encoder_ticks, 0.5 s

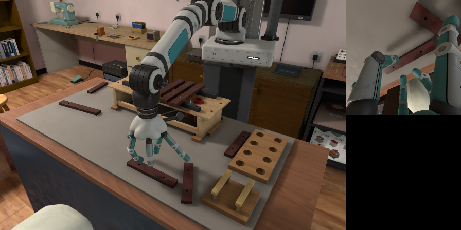R joints 7 71 42 0 67 3, 790 -92 78, 0 0 -100, 98 -18 0, 45, tips 0 -30 146, 109 -35 133, 18 25 147, -18 24 147, -112 -36 130. Torso joints 711. Base. Camera 1327 190 571, -81 -31 -50, -36 93 0
2131,2859,2523,2048,2811,2082,45,0,-30,146,109,-35,133,18,25,147,-18,24,147,-112,-36,130,711,0,0,2048

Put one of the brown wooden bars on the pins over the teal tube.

2127,2913,2434,2050,2843,2115,45,0,-31,147,113,-36,129,18,25,147,-18,25,147,-113,-37,129,711,0,0,2048
